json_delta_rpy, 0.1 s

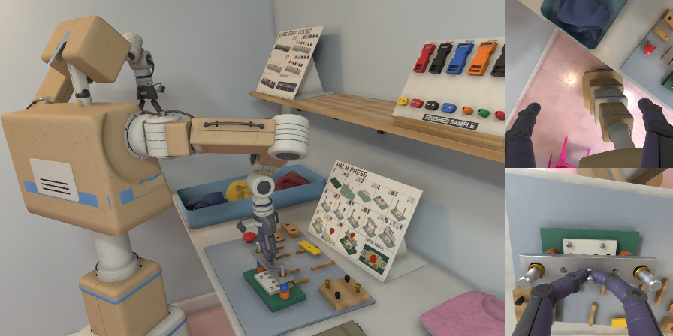R 238 -399 884, 3 0 -100, 54 84 2, 0, tips 0 -7 145, 0 10 145. L 377 159 1237, 0 0 -100, 0 -100 0, 126, tips 0 75 146, 0 -74 147. Base. Camera -624 -977 1497, 78 55 -30, 54 -83 -10

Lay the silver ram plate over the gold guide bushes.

{"right": {"rotation": {"roll": -0.2, "pitch": 0.6, "yaw": 0.0}}}
